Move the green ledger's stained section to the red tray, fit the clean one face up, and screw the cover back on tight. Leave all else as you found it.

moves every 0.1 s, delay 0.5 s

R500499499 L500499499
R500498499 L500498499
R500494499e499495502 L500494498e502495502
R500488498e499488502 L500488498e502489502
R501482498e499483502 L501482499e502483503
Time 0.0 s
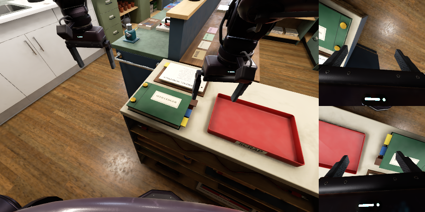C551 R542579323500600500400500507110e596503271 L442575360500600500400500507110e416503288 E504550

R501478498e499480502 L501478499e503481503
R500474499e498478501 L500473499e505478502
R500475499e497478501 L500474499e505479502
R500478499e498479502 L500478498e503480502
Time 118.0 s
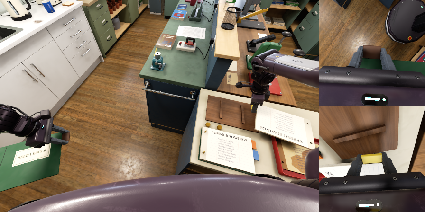C556 R630655354531594484544500590043e606554299 L398642306532594511530500405039e369557226 E494555

B494485484
B499493493
R496496499499500498500 B501490490
R499498499 B501479479
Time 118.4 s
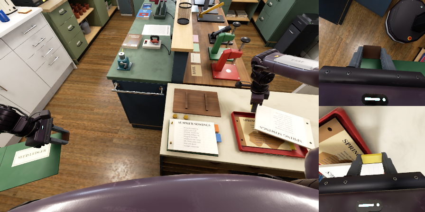C555 R629655355531594485544500590043e605554300 L398642306532594511530500405039e367557227 E494555

B500467466
B500456456
B500448449
R503500498 B500444445
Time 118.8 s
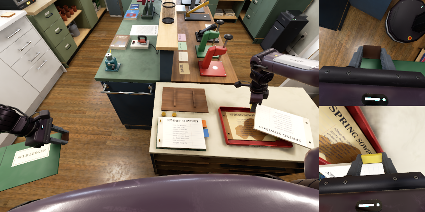C555 R630654355532593485543500590043e608554301 L398643306533594511531500405039e370557228 E494555

B499443443
B499445444
B499449448
B500455455
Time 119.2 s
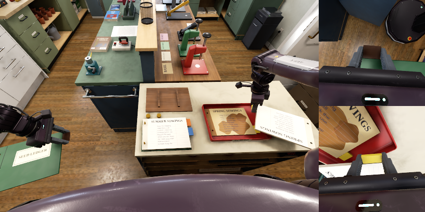C555 R631655354532593484544500590043e607555300 L400642306532594511530500405039e370557227 E494555

B500464463
B500475474
B500487486
hold
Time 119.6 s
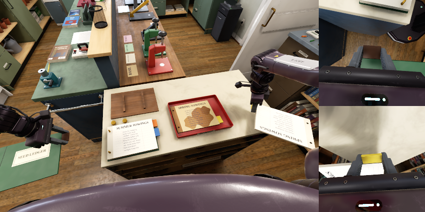C556 R630655354532594484544500590043e606554300 L398642306532594511530500405039e369557226 E494555

hold
hold
hold
hold
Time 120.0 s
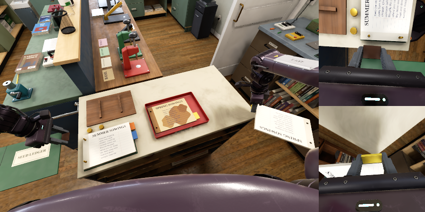C556 R629655355531594485544500590043e604554300 L397642306532594511530500405039e367557226 E494555

hold
hold
hold
hold
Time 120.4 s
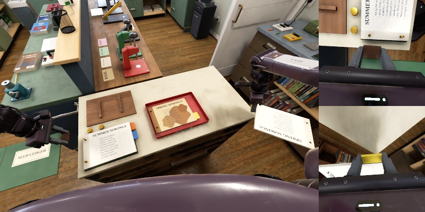C555 R630654355532593484544500590043e608554301 L399642306533594511530500405039e370557227 E494555

R489498496499504499500
R478498494499509499500 L500499499
R464498491500515500500
R453498489500519500500
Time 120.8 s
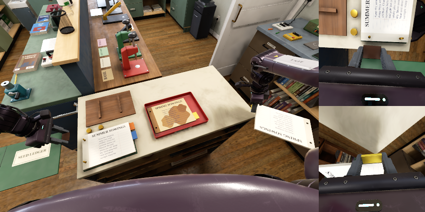C555 R630655355532594484544500590043e606554300 L398642306532594511530500405039e369557227 E494555

R447498488500521500500e486497512
R445498489499522500500e483492514 Le500499504
R445497491499522500500e480492515 Le500497504
R445498493499522500500e478494515 Le500496505
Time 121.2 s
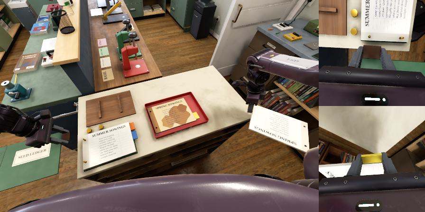C555 R621654353529594481556500583043e605555301 L399642306532594511530500405039e369557227 E494555

R445499497499522500500e476496516 Le500497505
R445499500499522500500e475499517
R446499503499521500500e472501517
R445498504499521500500e470502516
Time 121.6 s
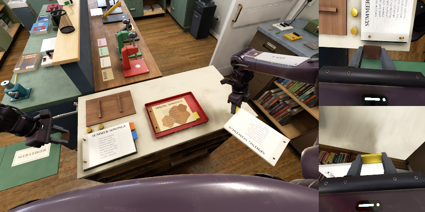C555 R597654349520594473581500559043e600552306 L399642306532594511530500405039e369557227 E494555

R444498503499521500500e472500514
R445499500499521500500e476503510 Le500495505
R446499496499522500500e483506507
R447499491499522501500e487503505 Le500495505
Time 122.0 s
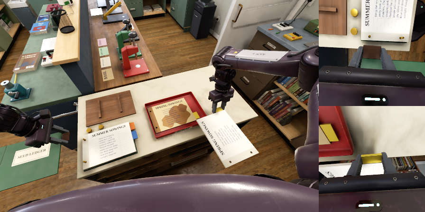C555 R573653349510594468596499528043e591551312 L399641306532594511530500405039e369556227 E494555

R449500485499521501500e492504504
R449498482499521501500e495506502 Le500493506
R450500477499520501500e498514500
R450498476499520501500e498513500 Le500497505
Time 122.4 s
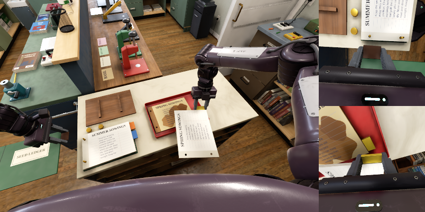C555 R549652350499594467600499493043e582551315 L399641306532594511530501405039e370556227 E494555

R452500473498520501500e499514500
R453499473499520502500e498513500 Le500497504
R456499470499519501500e496515499
R456498469499519502500e493514500
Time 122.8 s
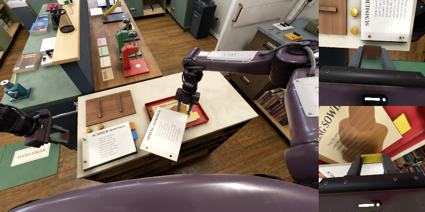C555 R526653343488595470592499461043e582554316 L399641306532594511530500405039e370556227 E494555

R458501465499518501500e491517500
R459499465500517501500e488515500 Le500502504
R460499464499517502500e488519500
R460499465499517502500
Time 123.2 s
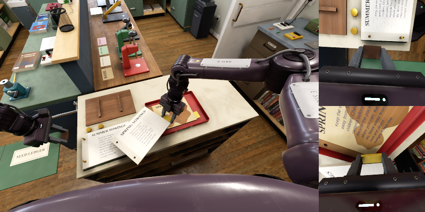C555 R505653331480595475575499434043e581561316 L399641306533594511530500405039e370556227 E494555

R463499467500516501500
R468500471500514501500
R479504481499509502500
R491507491500504502500
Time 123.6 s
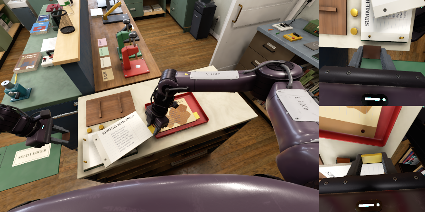C555 R486654316474595482553499415043e575569316 L399642306532594511530500405039e370556227 E494555

R499505497
hold
R502499499500500502500
hold
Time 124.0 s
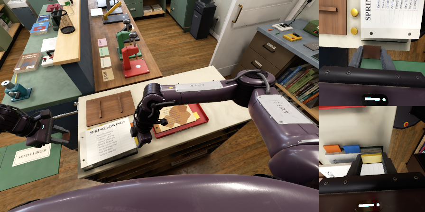C555 R473656305471595488535499406043e566575317 L399642306533594511530500405039e370556228 E494555

R501498499500500502500
R500498499501500502500
hold
hold
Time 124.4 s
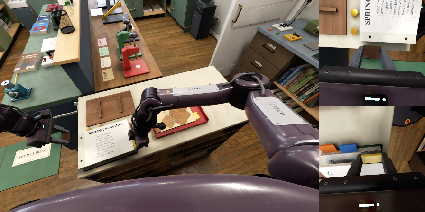C555 R472657304470595488533499406043e565576316 L399642306532594511530500405039e370556227 E494555

R501499499500500502500
hold
R502500500500500501500
R504501501501500500500
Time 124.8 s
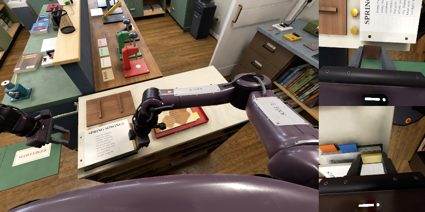C555 R472657304469594489533500406043e566577316 L399642306532594511530500405039e370556228 E494555

R504503501501500500500
R503505500
R502505499
R501505499500500501500
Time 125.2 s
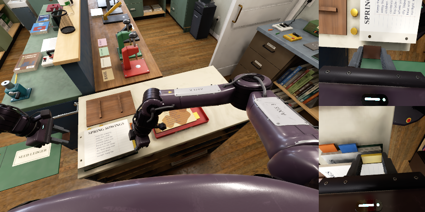C555 R472658305469594489533500406043e566577316 L399642306532594511530500405039e370556228 E494555

R500505499
R500504499
R501502499
hold
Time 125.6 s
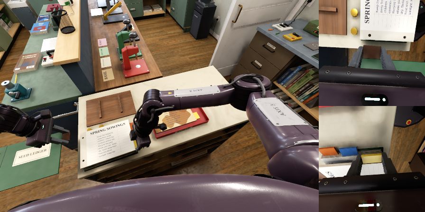C555 R473660305470595490533500406043e567578316 L399642306532594511530500405039e370556228 E494555

hold
R501499499
hold
R501500500500500500500
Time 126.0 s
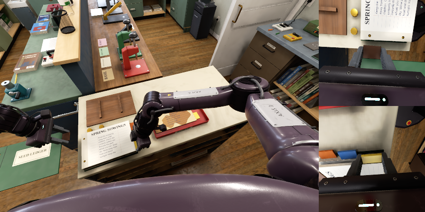C555 R473662305470595489533500406043e566579316 L399642306532594511530500405039e370556228 E494555

R501501499501500499500
R501502499501500498510
R501500499500500499509
hold
hold
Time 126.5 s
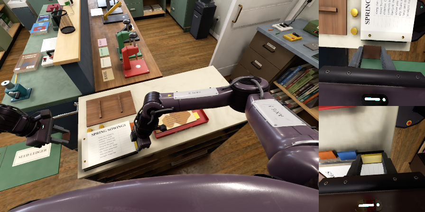C555 R473663305470595489533500406043e566579316 L399642306532594511530500405039e370556228 E494555

hold
hold
hold
hold
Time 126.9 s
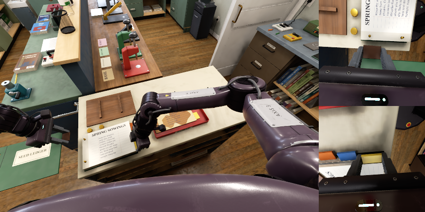C555 R473663305472595490533500406043e564579316 L399642306532594511530500405039e370556228 E494555

hold
hold
R502500500
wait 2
R507492501
R514485503501500498500 L503499499
R527484505503500493500 L511500502
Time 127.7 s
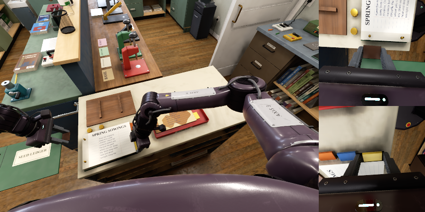C555 R473663305472596490533499406052e564579316 L399642306532594511530500405039e370556228 E494555

R539486506504500488500e506479505 L521501506
R545486508505500486500e503464508 L534504512
R545486507505500486500e499456508 L544506516
R537488506504500488500e496462505 L549506518500499501500
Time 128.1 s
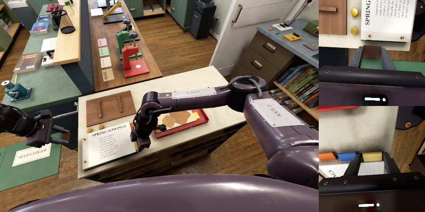C555 R475661306473596490533500406052e567577316 L399642306533594511530500405039e370556228 E494555

R527491505503501491500e495470503 L550506518
R515496502e497485501 L551506517
Re498495501 L551506517
R502499498 L551506518500500500500
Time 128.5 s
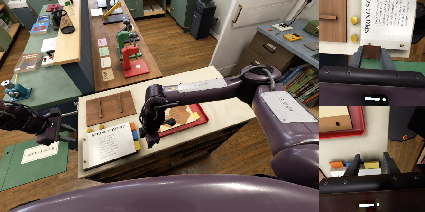C555 R491655309489599497533500406052e569563319 L410644311532594510530500405039e370555237 E494555

L550506518500499500500
L550506518
L549506517e526504544
L544507515e527505539
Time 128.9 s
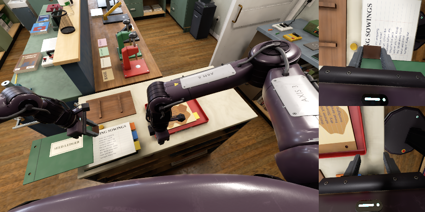C555 R501652311500600500532500405052e568555319 L432648319532594511531500405039e373555256 E494555

L536509512e525505532
L521511506
R500499499 L507510501
L500506499
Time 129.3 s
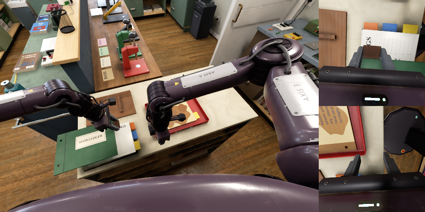C555 R501651311500600500533500405052e568554319 L454651327532594511532500405039e382557275 E494555

hold
hold
hold
L501502498
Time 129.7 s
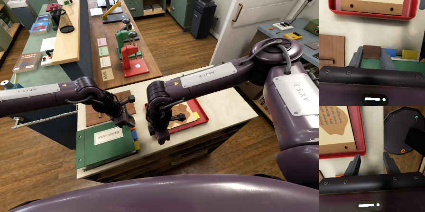C556 R500651310500600500533500405052e567554319 L466655332532594511532500405039e389559284 E494555

L502506498
L501507498
L500507498
L500507499
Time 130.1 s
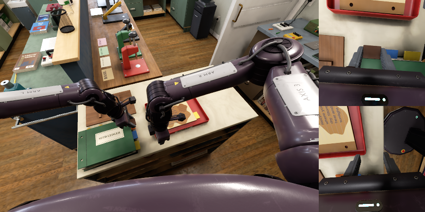C555 R500651311500600500533500405052e568554319 L466656332532594512532500405039e389559284 E494555

L501506499
L501503499
hold
hold
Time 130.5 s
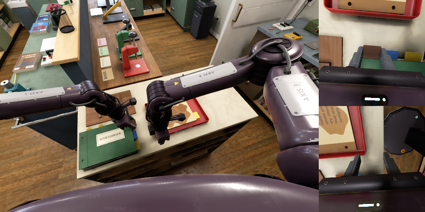C555 R500651311500600500533500405052e568554319 L466659332532594511532500405039e389561284 E494555

hold
L500499498
hold
L500499498
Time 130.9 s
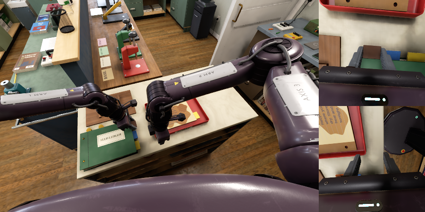C555 R500651311500600500533500405052e567554319 L466661332532594511532500405039e390562285 E494555

L500498498
hold
hold
L500499498499499501500
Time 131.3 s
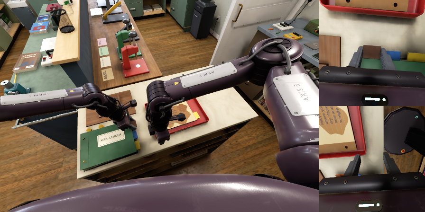C555 R500651311500600500533500405052e568554319 L466661331532594511532500405039e390562284 E494555

hold
hold
L500500498500500500511
hold
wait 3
